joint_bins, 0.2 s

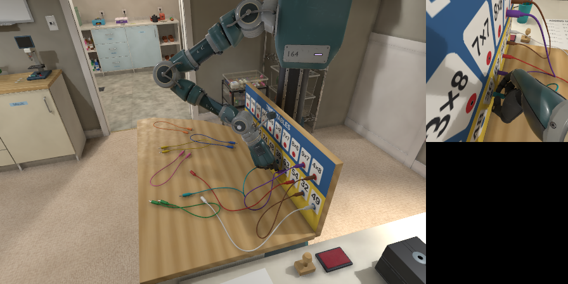R joints 25 59 -96 124 17 -31 75, 165 -37 76, -50 37 -79, 83 45 -31, 0, tips 15 36 106, 18 56 108, 6 45 62, -10 43 56, -22 42 51. Torso joints 858. Base. Camera 963 -49 689, -80 -24 -55, -26 96 -4

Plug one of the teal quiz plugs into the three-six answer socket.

128 128 128 128 128 128 128 4 127 124 130 127 134 131 128 128 128 128 128 128 128 128 128 128 128 128 128
